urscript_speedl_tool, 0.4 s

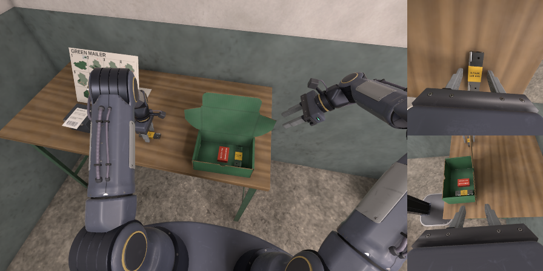R 305 568 482, -63 77 10, 16 0 99, 45. L -257 766 559, 0 100 0, -15 0 -99, 57. Base. Head 10 54. Camera 1582, 0 81 58, 100 0 0

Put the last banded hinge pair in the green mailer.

speedl(in_tool([0.000, 0.000, 0.000, 0.00, 0.00, 0.00]), a=5) # right
rq_move(152) # right
speedl(in_tool([0.001, 0.001, 0.002, 0.00, 0.00, 0.00]), a=5) # left
rq_move(224) # left
set_base([0.000, 0.000, 0.000])
set_head([0.00, 0.00])
